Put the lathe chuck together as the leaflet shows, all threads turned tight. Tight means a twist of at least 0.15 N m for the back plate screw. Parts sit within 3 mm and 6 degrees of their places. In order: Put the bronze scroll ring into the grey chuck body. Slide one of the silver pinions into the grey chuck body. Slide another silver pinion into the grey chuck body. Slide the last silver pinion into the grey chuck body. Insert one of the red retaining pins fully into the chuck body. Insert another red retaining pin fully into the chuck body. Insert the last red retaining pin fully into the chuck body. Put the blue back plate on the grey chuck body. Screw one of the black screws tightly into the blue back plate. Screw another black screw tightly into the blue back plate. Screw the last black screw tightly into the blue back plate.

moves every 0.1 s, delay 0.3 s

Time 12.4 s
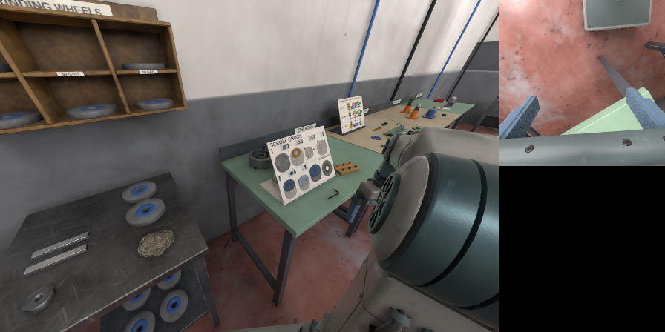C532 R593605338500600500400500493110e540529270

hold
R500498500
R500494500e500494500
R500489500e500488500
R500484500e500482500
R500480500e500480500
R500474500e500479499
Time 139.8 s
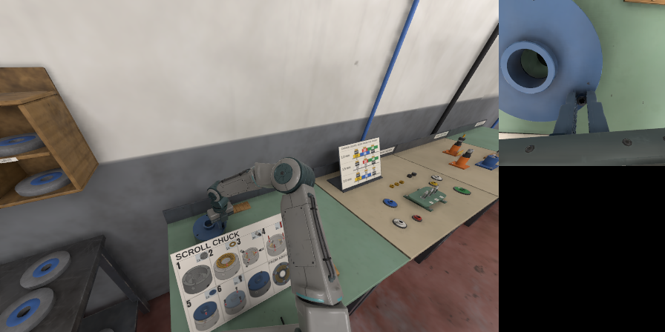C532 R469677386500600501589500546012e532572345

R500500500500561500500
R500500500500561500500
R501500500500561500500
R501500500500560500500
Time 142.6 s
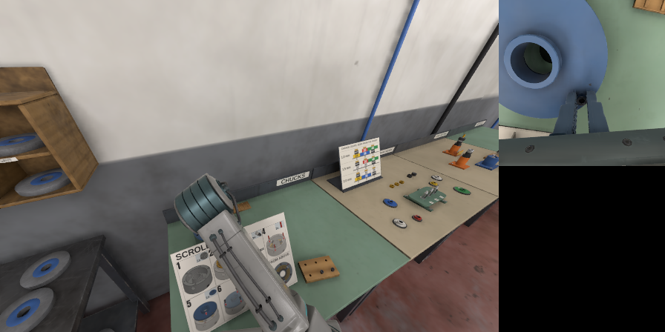C532 R469677386499600500583501555012e479567315

hold
hold
R500498501500499501510
R500498501500499501509
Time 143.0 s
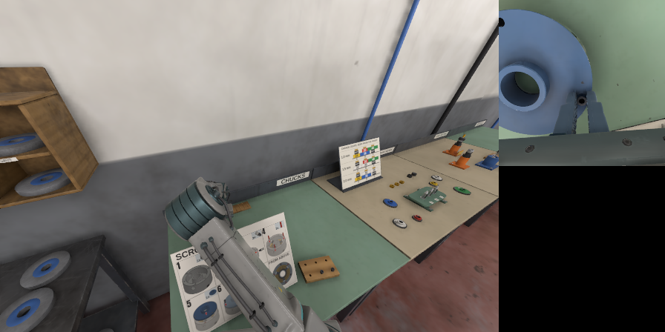C532 R469677386500600500598500520012e475569312

hold
hold
R501501499500499499500
R501501499500491500500
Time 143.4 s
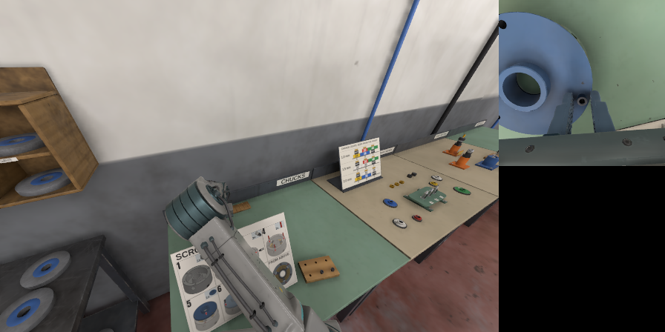C532 R469676386499600500598501521021e475569312

R500500500500481500500
R501499501500465500500
R500500500500451500500
R500501499500444500500
R500500500500442500500
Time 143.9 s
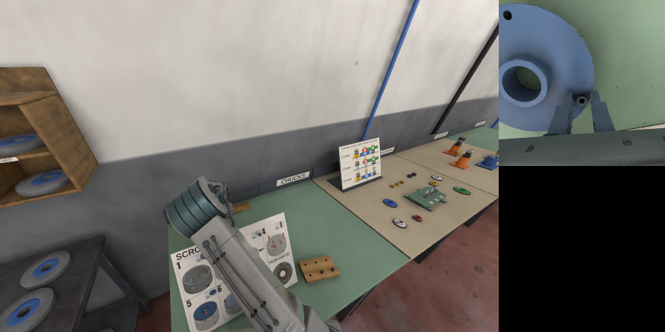C532 R469677386500600500594500534021e476568313

R501500500500441500500
R500499500500441500500
R500500499500441500500
R500500500500441500500
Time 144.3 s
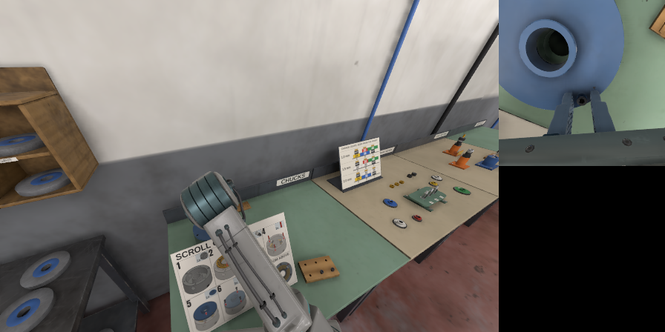C532 R469677386500600500545500589021e483565317

R500500500500442500500
R500500500500442500500
R500500500499441500500
R501500500499441500500
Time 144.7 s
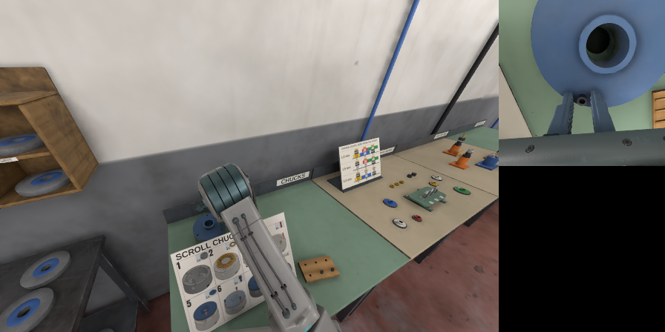C532 R469677386500600501452499587021e492562322

R501500500500441500500
R500500500500441500500
R500499500500442500500
R500500500500442500500
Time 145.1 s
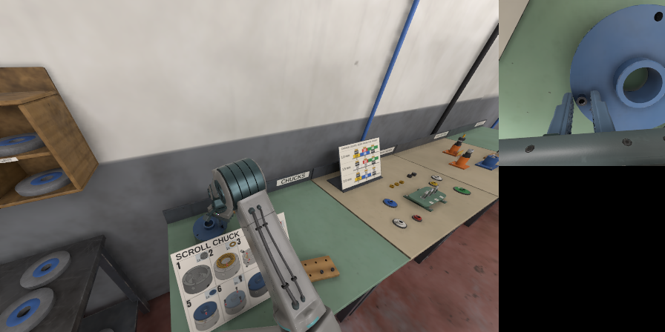C532 R469677386500600500402500521021e500561326

R500500499500441500500
R500500499500441500500
R500500500500441500500
R500500500500442500500
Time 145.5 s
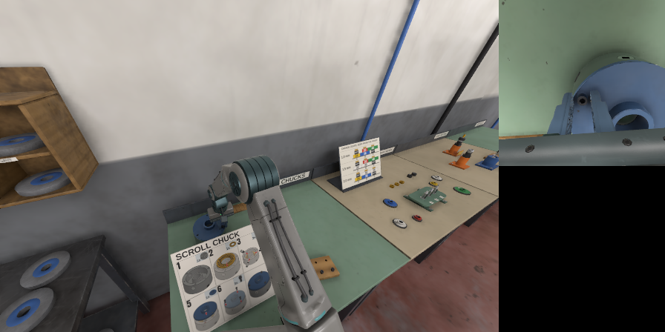C532 R469677386500600501414500449021e505561329

R500500500500442500500
R500500500500441500500
R501500500500441500500
R501500500500441500500
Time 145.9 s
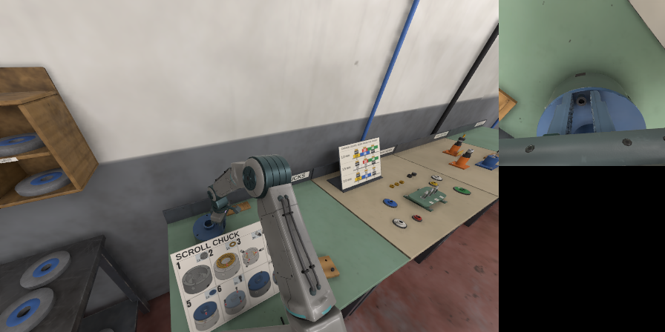C532 R469677386500600501493501400021e515562335

R500500500500441500500
R500500500500442500500
R500500500500442500500
R500501500500441500500
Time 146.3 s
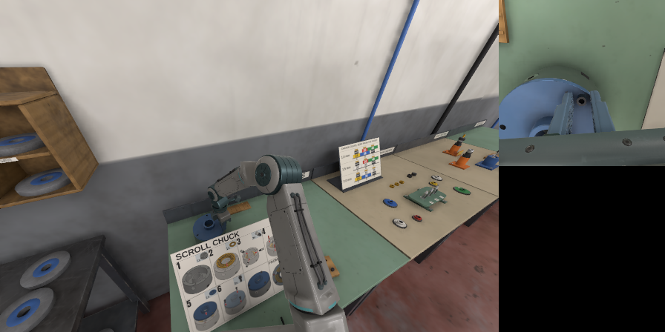C532 R469677386500600500571500430021e522566340

R500500500500442500500
R500500500500446500500
R500500500500458500500
R500500500500472500500
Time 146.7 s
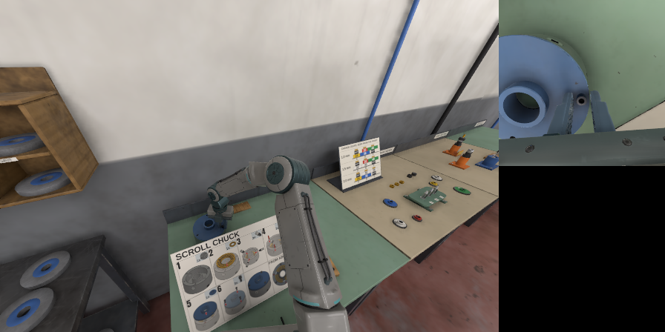C532 R469677386500600501600500497021e528569343

R500500500500486500500
R500500499500495500500
hold
hold
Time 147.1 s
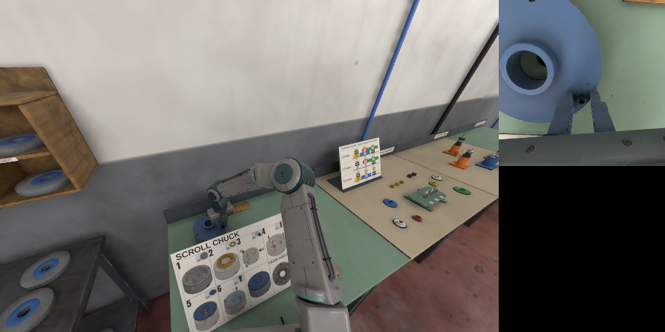C532 R469677386500600501581499558021e533573346

R500500500500501500479
hold
hold
hold
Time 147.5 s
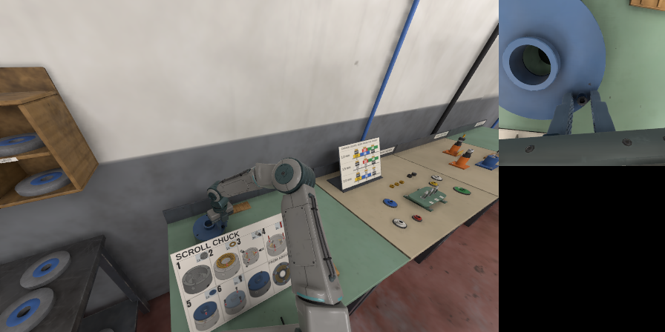C532 R469677386500600501580499560021e533573346

R500500500500501500500
R500500500500508500500
R500500500500519500500
R500500500500535500500
R500500500500548500500
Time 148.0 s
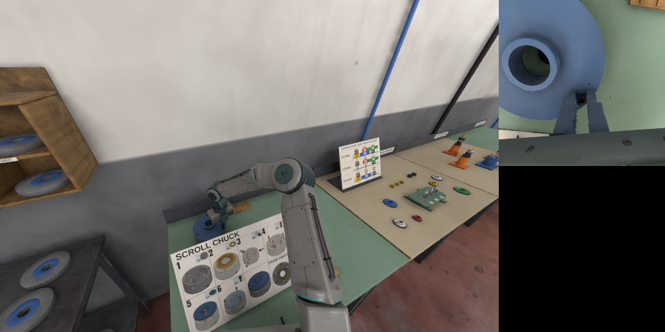C532 R469677386500600501581499558012e532572346

R500500500500556500500
R500500500500558500500
R500500500500559500500
R500500500500559500500
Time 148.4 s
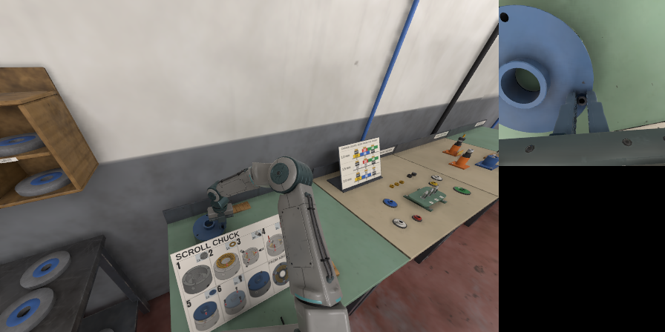C532 R469677386500600500599500516012e529570344

R501500500500558500500
R501500500500558499500
R501500500500559499500
R501500500500559499500
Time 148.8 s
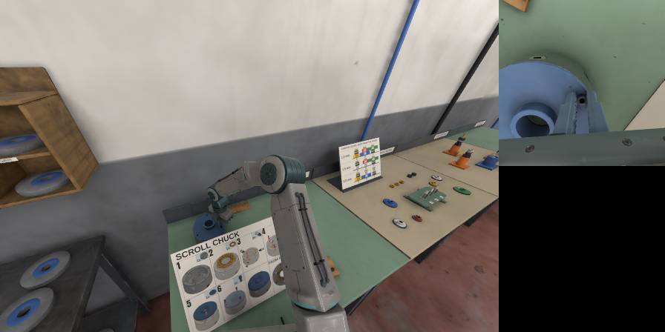C532 R469677386499600500570501429012e520565338

R501500500500559500500
R501500500500558500500
R501500500500558500500
R501500499500559499500
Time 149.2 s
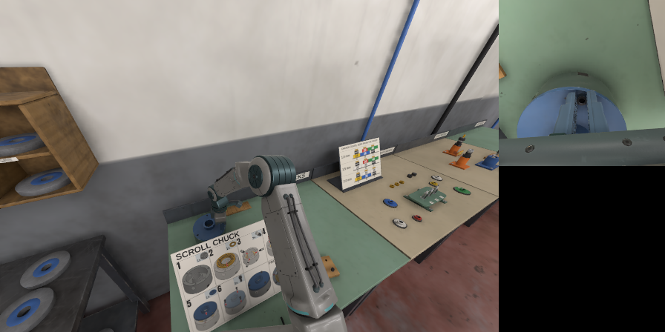C532 R469677386500600500492500400012e513562334

R501500499500559499500
R501500499500559500500
R501500499500558500500
R501499499499558500500
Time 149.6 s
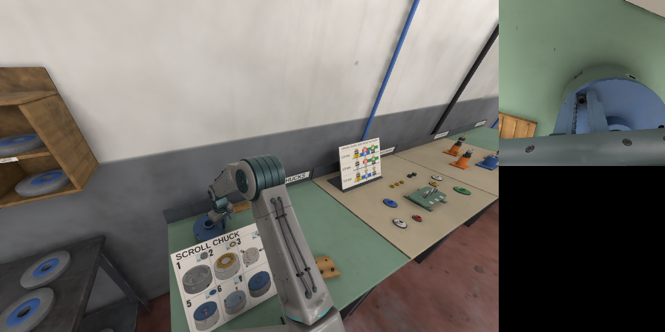C532 R469677386500600501426500432012e507561330

R501499499499558500500
R501499499500559500500
R500499499500559500500
R500499499500559500500
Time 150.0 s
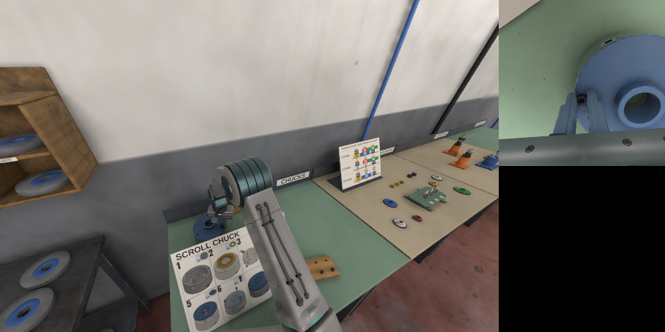C532 R469677386500600501401500511012e500561326

R500499500500558500500
R500499500500558500500
R500499500500559500500
R500499500500559500500
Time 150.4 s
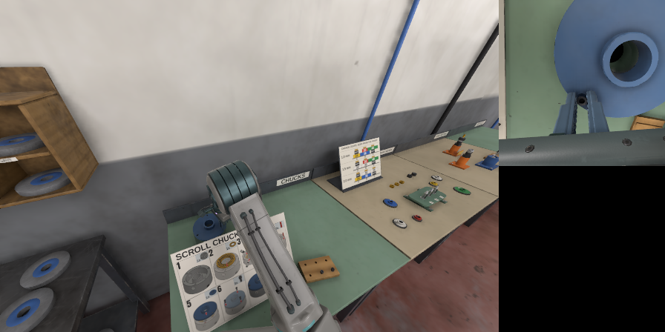C532 R469677386499600500444499583012e492562322

R500499500500559500500
R500500500500559500500
R501500500500558500500
R501500500500554500500
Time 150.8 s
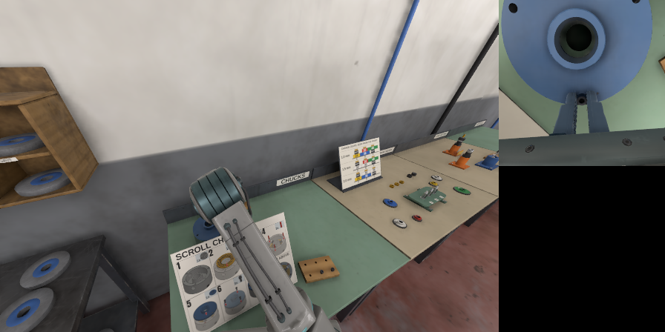C532 R469677386500600500535500594012e483565317

R500500500500542499500
R500500500500529499500
R500500500500515500500
hold
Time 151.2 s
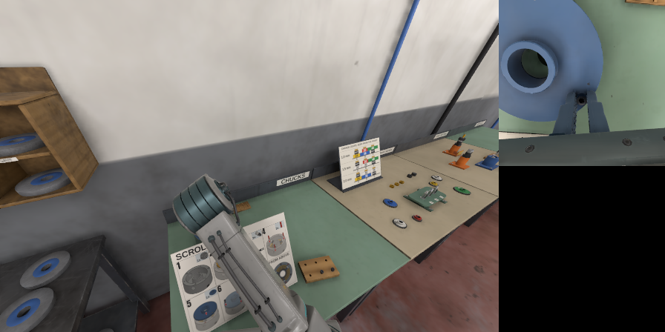C532 R469677386499600500588501547013e478568314

hold
R501500500500500500514
hold
hold
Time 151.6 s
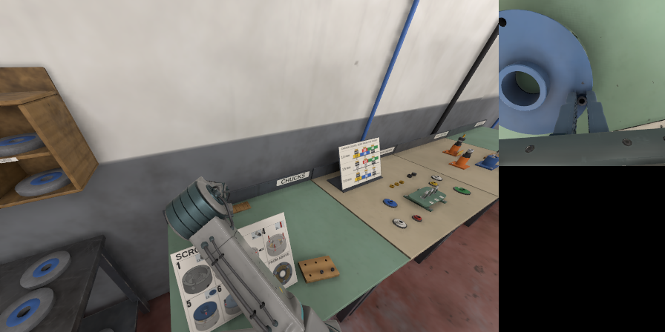C532 R469677386500600500597500522012e475569313

R500500500
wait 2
R500496500500494500500
R500492500500486500500
R500492500500473500500
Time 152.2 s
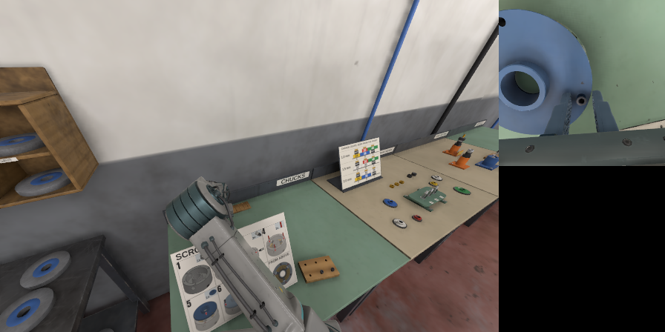C532 R469677386500600500597500522026e475569313

R500495500500462500500
R500498500500455500500
R501499500500452500500
R501500500500451500500
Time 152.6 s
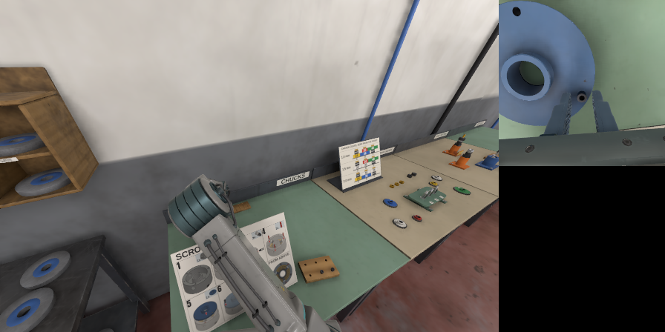C532 R469675386500600500591500542026e477567313

R500500500500454500500
R500500500500466500500
R500499500500478500482
R500500500500489500500
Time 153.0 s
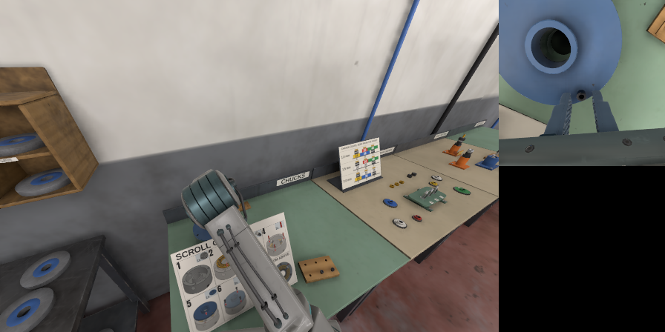C532 R469674386500600501544500590026e483563316

hold
hold
hold
R501503500
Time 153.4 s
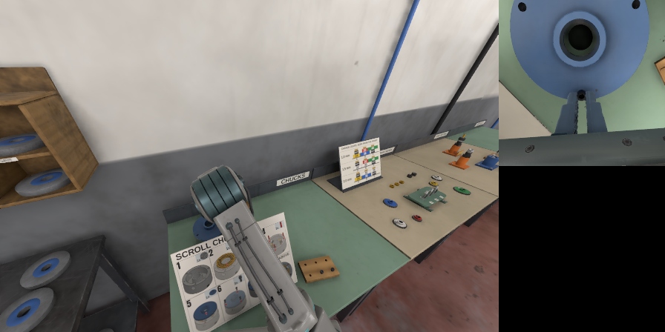C532 R469674386500600501509499600005e486562318

R500507500
R500510499
R500512500
R500516500
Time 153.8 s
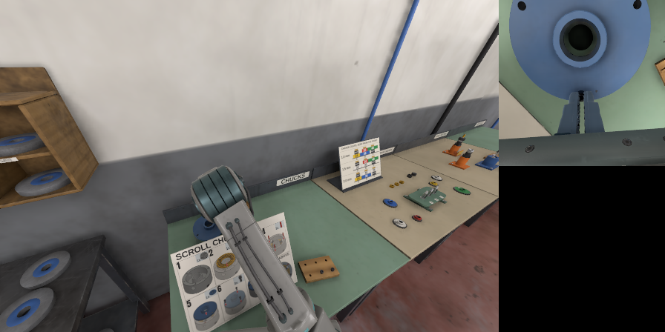C532 R469675386500600501509499600005e486562318

R500519500
hold
hold
R500520499499523499500
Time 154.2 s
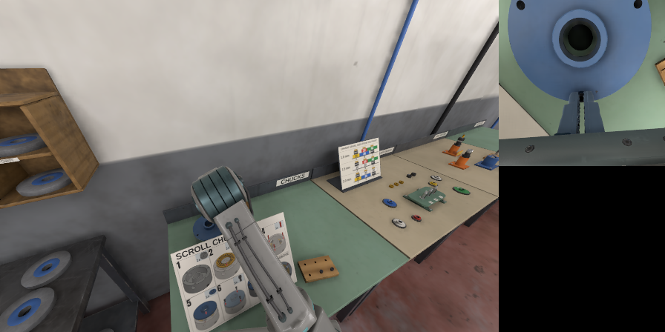C532 R469675387499600501509499600005e486563320

R500520499499547499500
R500520499499558500500
R499520500499558500500
R498520500499558499500
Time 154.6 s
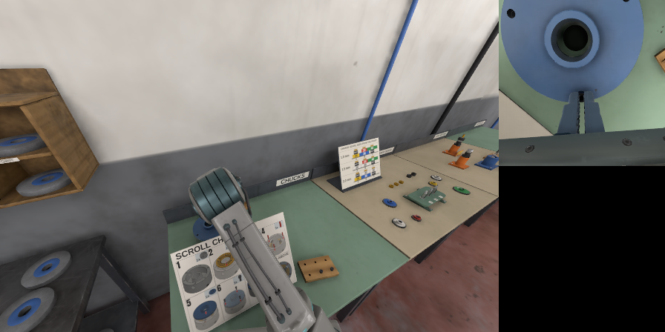C532 R469675387499600501529499596006e484564319

R498520501499555499500
R497519500500536499500
hold
R497519500500503500500
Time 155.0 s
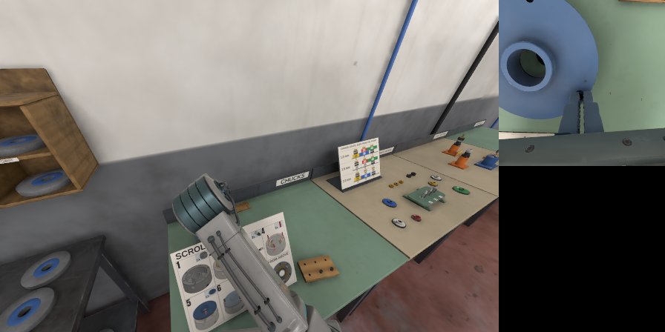C532 R469675387500600500590500543004e477567315

hold
hold
R497513500
R498506500
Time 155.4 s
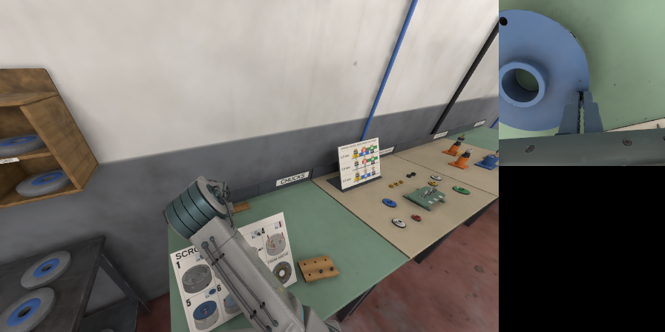C532 R469675387499600501597500523004e475569314

R499491501
R502475501500498500500
R512469502500492500500
R524476503500485500521
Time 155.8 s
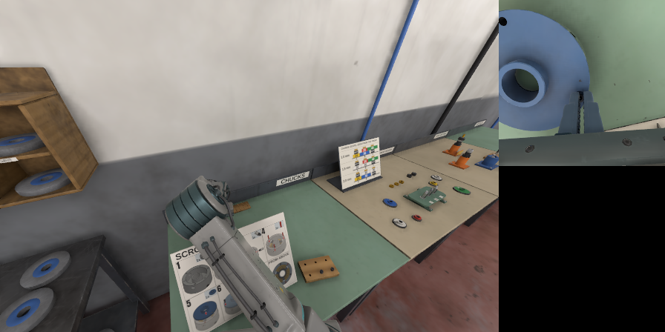C532 R470675386500600500597500523005e475568312

R537490506500477500500
R547499508500470500500
R556504508500465500500
R560505509500462500500
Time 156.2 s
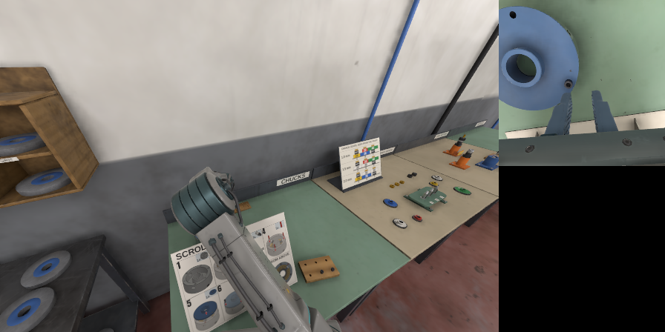C532 R476665387500600501593500538026e480562311

R561505509500461500500
R561504510500460500500
R562504509500460500500
R562505510500460500500
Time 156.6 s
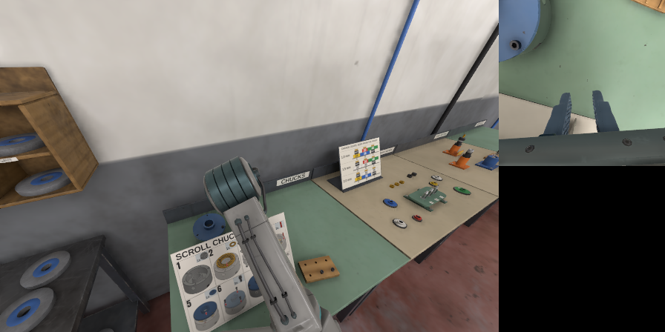C532 R500666391500600501562499579026e494557317

R561505509500461500500
R561505509500460499500
R562505507500459499500
R561505503500457500500
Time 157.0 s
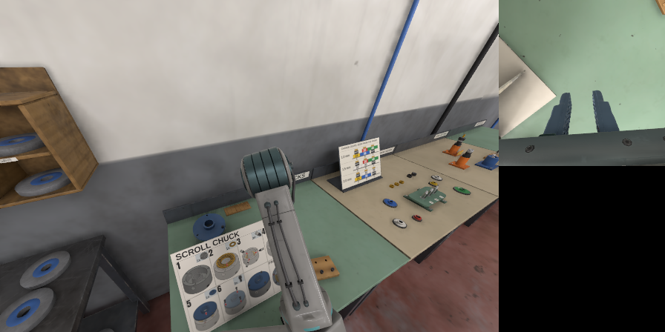C532 R526668395500600501509499600026e511555326

R559506492500454500500
R555506479500450500500
R545505464500449500500
R534505452500451500500
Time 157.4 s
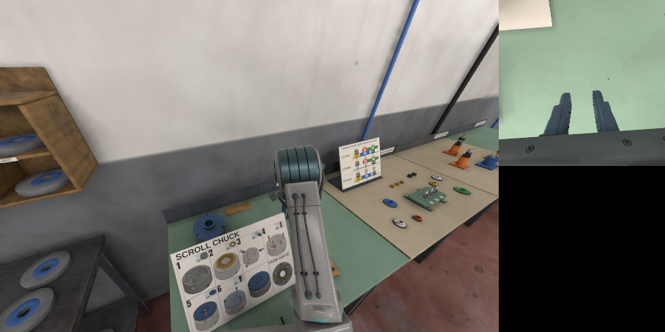C532 R555670396500600501443500582026e534555331

R522505444500455500500
R516505440500458499500
R513505439500460499500
R512505440499461500500
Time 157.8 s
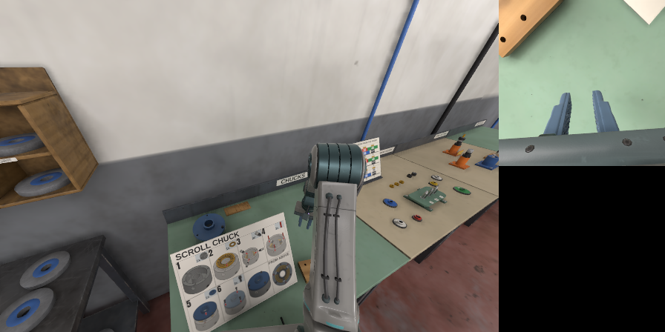C532 R570673377500600501403500525026e549548322

R511504444499464500500
R510504451500468500500
R507509463500475500500
R505514474499482500500
